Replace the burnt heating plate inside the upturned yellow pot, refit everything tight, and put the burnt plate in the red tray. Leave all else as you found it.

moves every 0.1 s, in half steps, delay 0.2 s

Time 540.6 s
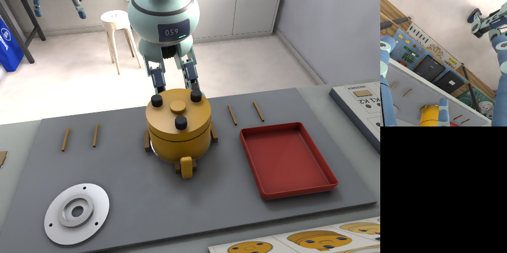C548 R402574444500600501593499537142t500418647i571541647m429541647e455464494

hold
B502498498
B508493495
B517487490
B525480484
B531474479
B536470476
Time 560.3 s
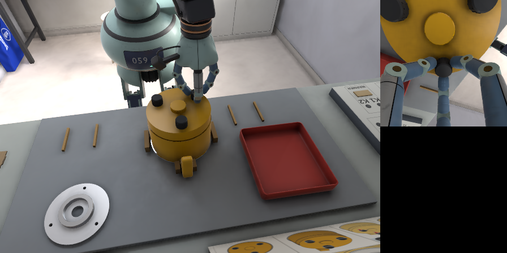C548 R501594365500600500510500599025t500479646i519509646m482510645e470474423

R500500500500616500500
R500500500500616500500
R499500501501614499500
R500498500500616497500
R500498500500618500500
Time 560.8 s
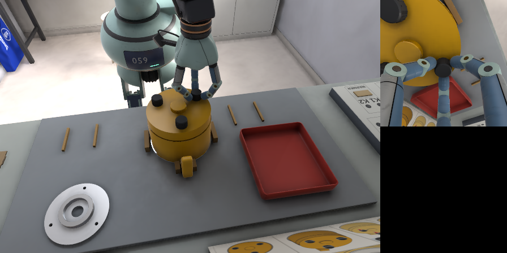C548 R501594365500600500593500537025t500479646i519509646m483510645e470474423

R500500500500616500500
R500500500501616499500
R500500500501616499500m500498499
R500500500501616499500
R500500500500614500500
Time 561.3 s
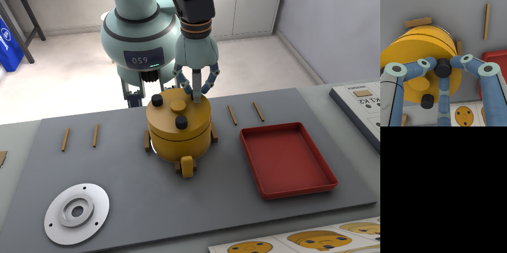C548 R501594365500600500566500425025t500479646i519509646m483511645e470474423

R499500501500616500500m501498499
R500500503501618499500
R500500500500616497500
R500500500500616500500
R500500500500616500500
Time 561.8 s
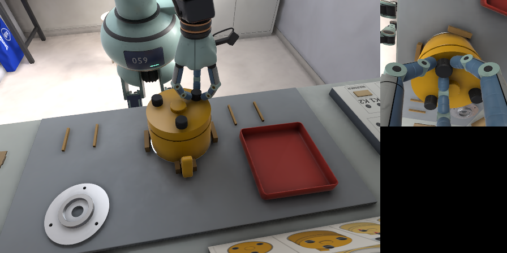C548 R501594365500600500462500407025t500479646i519509646m482510645e470474423

R503500500500616500500
R500500500500616500500m502498500
R500500500500612500500
R500500500500604497500
R500500500499578499500
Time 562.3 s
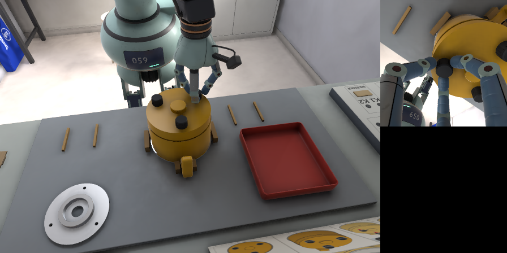C548 R501594365500600500402500481025t500479646i519509646m483509645e470474423

R500500500500538500500m501499499
hold
Rm501500499
hold
Rt500504500i500502500m497502501
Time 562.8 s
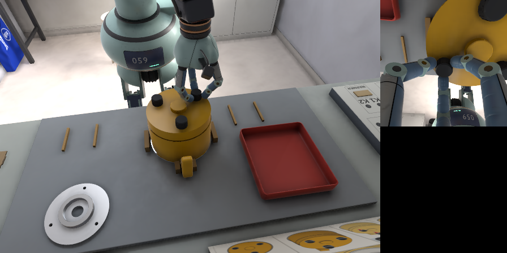C548 R501594365500600500404500527025t500479646i519509646m484509645e470474423

R500500500500498500500m497502502
R500500500500496500500t500504501m497502502
Rt500501499i496498499m502499500
R500500500500492500500t500505497i491495496m508495496
R500500500500484500500t500506497i490494496m509495496
R500500500500464500500t500504498i494496497m504498498
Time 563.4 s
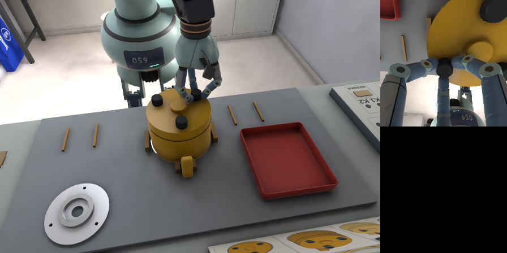C548 R501594365500600500403500523022t500482646i518510646m483510645e470474423

R500500500500430500500t500505498i494496497m505498498
R499500501499404501500i493495497
R499500501499392501500t500506497m507497497
R500500500500386500500t500507497i492494496m508496497
R500500500500386500500t500508496i490493495m509495496
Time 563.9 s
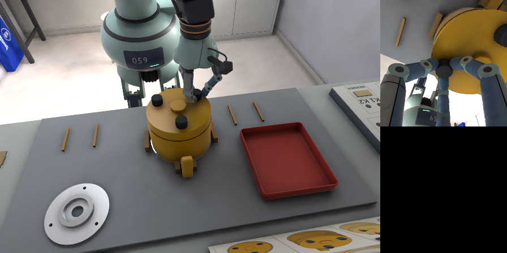C548 R501594365500600500406500465021t500483646i517510646m483509645e470474423

R500498500499384501500i490492494m510495495
R500498500499384501500
R500500500501384501500
R500498500501384501500
R500498500499384501500
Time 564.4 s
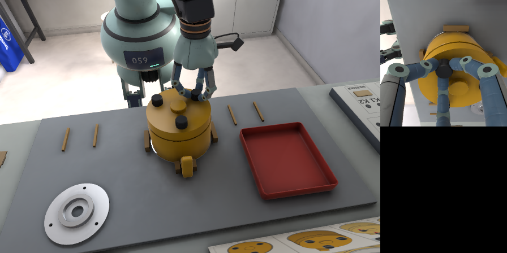C548 R501594365500600500488500401020t500483645i516509645m483508645e470474423

R500498500499386501500
R501498499500384500500
R503498500500384500500
R501498501499386501500
R501498501499384501500i492493495
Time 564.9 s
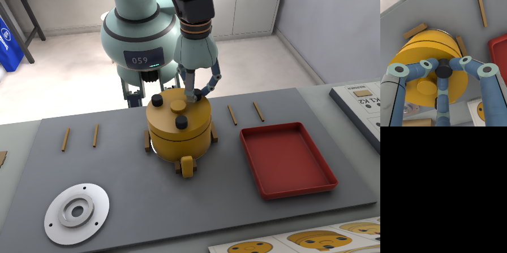C548 R501594365500600500583500444020t500482646i516509645m483508645e470474423

R503498500500384500500
R503498500500386500500
R501498501499384501500
R501498501499384501500
R501498501500384500500
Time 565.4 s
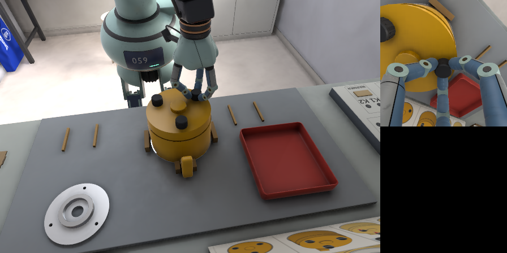C548 R501594365500600500587500548020t500482646i516508645m484508645e470474423

R501498501500386500500
R501498501499390501500
R501498501499396501500
R501498501500422500500
R501498501500464500500
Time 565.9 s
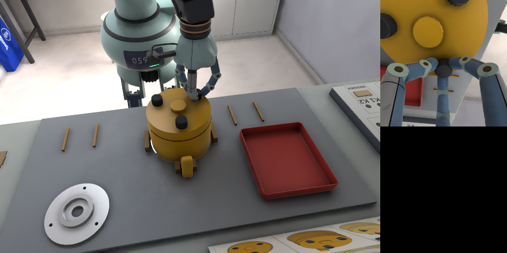C548 R501594365500600500489500599020t500482646i517508645m484508645e470474423

R501498501500490500500
hold
hold
R501500501500502500500t500505498i495497498m504498498
R501500501500504500500t500499500i499500500m500499500
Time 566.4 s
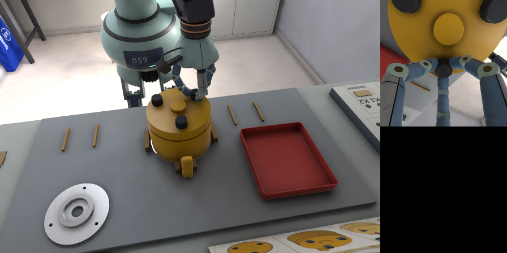C548 R501594365500600500473500596020t500482646i517508645m484508645e470474423

R501498501500508500500t500498500i502501500m498501500
R500498500500516500500
R500500500501548499500
R500500500501584499500
R500500500500604500500
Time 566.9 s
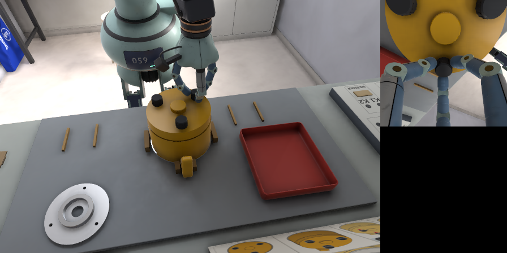C548 R501594365500600500492500600025t500480646i519509645m483509645e470474423

R500500500500612500500i499500500
R500500500501614499500
R500500500501614499500
R499500501500616500500
R499500501500618500500
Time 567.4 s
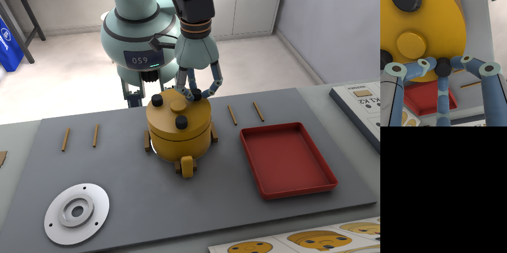C548 R501594364500600500588500547025t500479646i518509645m482509645e470474423

R500498500501618499500m501500500
R501498499501616499500m501499500
R500500500500616500500
R500500500500616500500
R500500500501616499500
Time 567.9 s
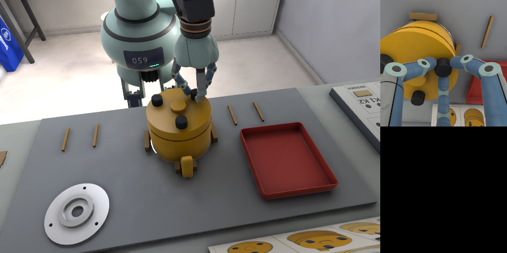C548 R501594365500600500582500442025t500479646i518509645m482510645e470474423

R500500500501618499500
R500500500500616500500
R500500500500616500500m501498499
R500500503499616499500m502498499
R500500503499618499500
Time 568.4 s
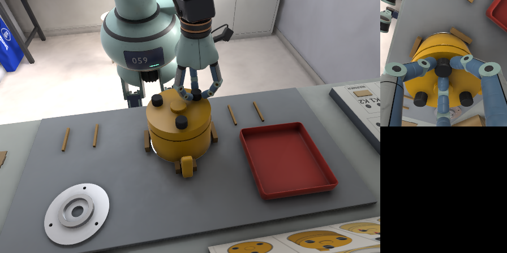C548 R501594364500600500484500401025t500479646i518509645m482509645e470474423

R500500500501616499500
R501500499501614499500
R500500500500616500500i499500500
R500500500500614500500
R500500500499608499500
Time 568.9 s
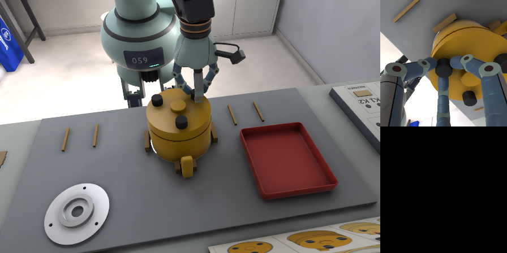C548 R501594365500600500404500471024t500480646i519509645m483509645e470474423

R500500500499596499500
R501500501500558500500m501498499
Rm501498499
R501500499500502500500
hold
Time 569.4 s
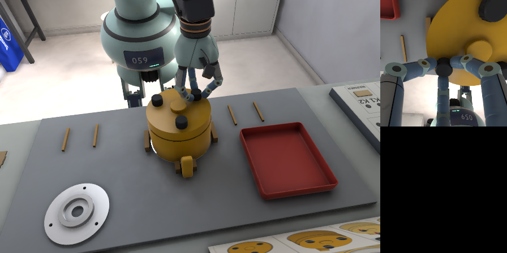C548 R501594365500600500404500527024t500480646i519509646m483509645e470474423

Rt500503501i501503501m497502502
Rm497503502
R500500500500498500500t500501501i501502501
R499500501500496500500t500502498i495497498m504498498
R499500501500496500500t500506496i490494495m510495495
R500502500500490500500t500510495i487492494m513493494
R500500500500476500500t500508497i490495496m508495497
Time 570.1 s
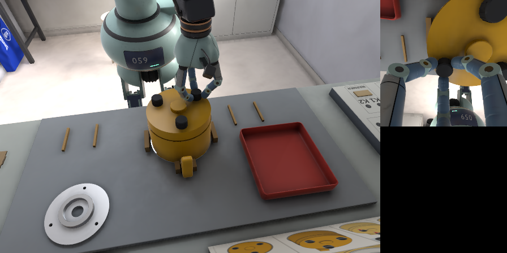C548 R501594365500600500403500524021t500482646i517510645m484509644e470474423

R500498500500446500500t500505498i494496497m505497498
R500500500500416500500i494495497
R500500500500398500500i494494496m507498497
R500500500499388501500t500507497i492493496m508497497
R500500500499386501500i491492495m510496496
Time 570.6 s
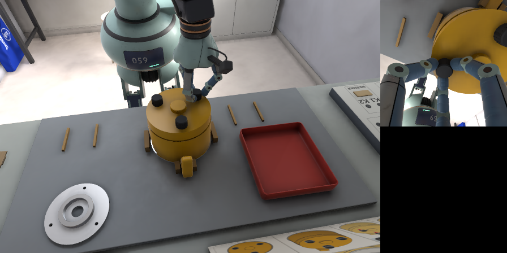C548 R501594365500600500406500465021t500482646i516510645m484508645e470474423

R500498500500384500500t500508496m511496495
R500498500500384500500
R501500499499386501500
R501498499499384501500i491491495
R501498499500384500500
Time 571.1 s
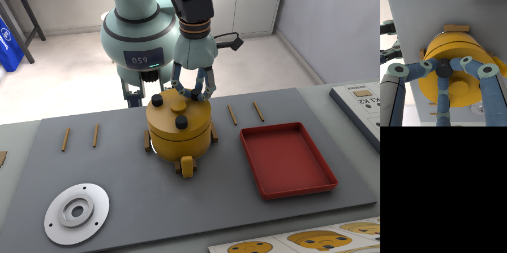C548 R501594365500600500499500400020t500483645i516510645m484508645e470474423

R501500499500384500500
R503498500499386501500
R503498500499386501500
R501500501500386500500
R501498501500386500500
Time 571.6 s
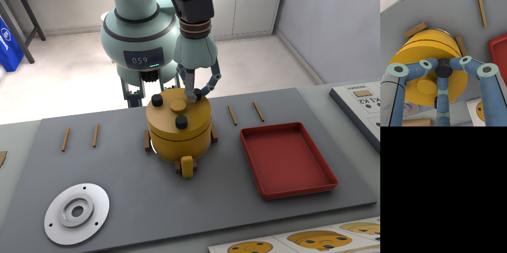C548 R501594364500600500583500445020t500482645i516509645m484508645e470474423

R501498501499384501500
R501500501499386501500
R501498501500386500500
R501498501500384500500
R501500501499384501500
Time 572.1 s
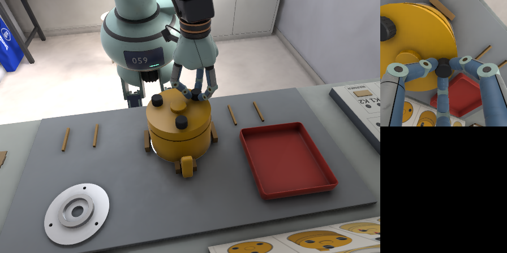C548 R501594364500600500588500548020t500482645i516509645m484508645e470474423

R501498501499384501500
R500498503499386501500
R499500501500392500500
R500498500501404501500
R500498500500444500500
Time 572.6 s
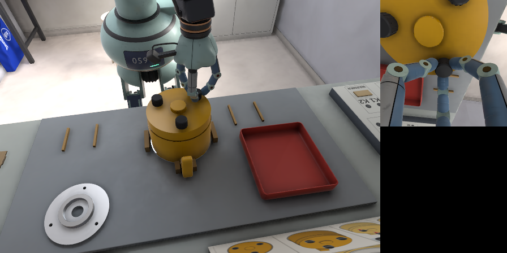C548 R501594364500600500490500599020t500482645i516509645m485508645e470474423

R500500500500480500500
Rt500506498i493493496m508498497
Rt500505499i495494497m506499498
Rt500504499i496496498m504499499
R499500501500502500500t500501499i498499499m502499499
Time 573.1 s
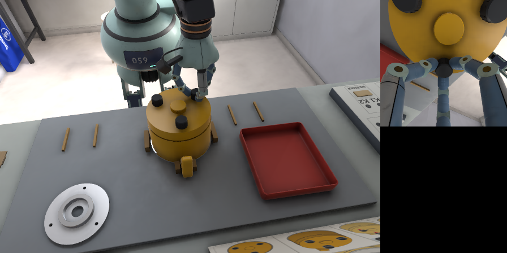C548 R501594364500600500472500596020t500482646i517508646m485508645e470474423

R499500501500504500500t500499500i500501500m499500500
R500500500500506500500t500498500i501501500m498501500
R500500500500516500500
R500500500500548500500t500500499
R500500500500582500500t500500499m501500499
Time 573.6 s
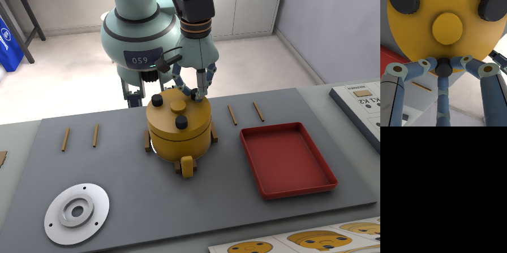C548 R501594365500600500484500599025t500479646i518510646m482509645e470474423

R500500500500604500500
R500498500501612499500
R500498500501616499500m500499500
R500500500500618500500
R500500500500614500500
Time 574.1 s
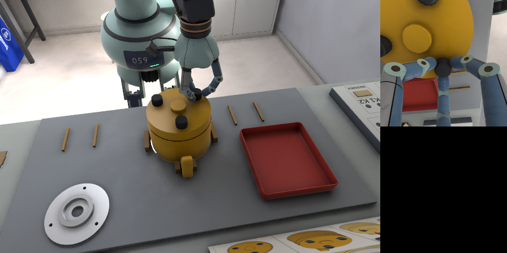C548 R501594365500600500568500573025t500479645i518510646m483510645e470474423

R500500500500614500500
R500500500501616499500
R500500500501618499500
R500500500500616500500
R500500500500616500500m501499500
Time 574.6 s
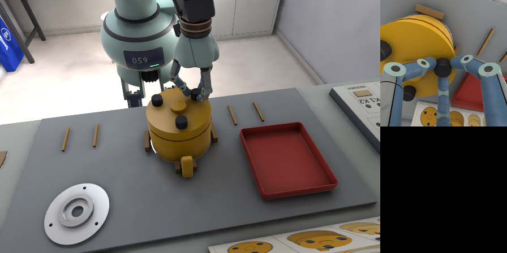C548 R501594364500600500596500472025t500479645i518510646m482510645e470474423

R500500500501616499500
R500500500501616499500
R500500500500616500500
R500500500500616500500
R501500501499616499500m502498499
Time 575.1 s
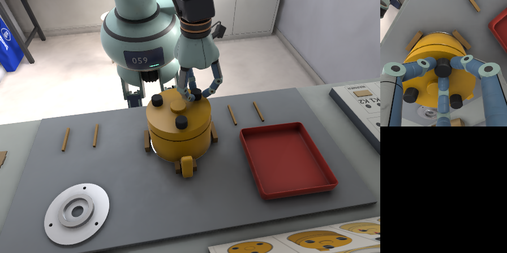C548 R501594364500600500518500402025t500479645i518510646m483510645e470474423

R500500503499616499500
R499500501501614499500
R500500500501616499500m502497498
R501500499500618500500
R501498499500614500500
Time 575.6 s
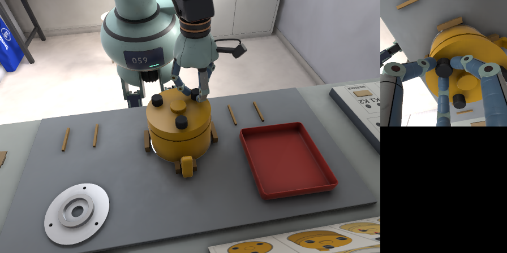C548 R501594365500600500420500440025t500479645i518510646m483509645e470474423

R501498501500608500500m501497499
R501500501500596500500
R501500499500558500500
hold
R500500500
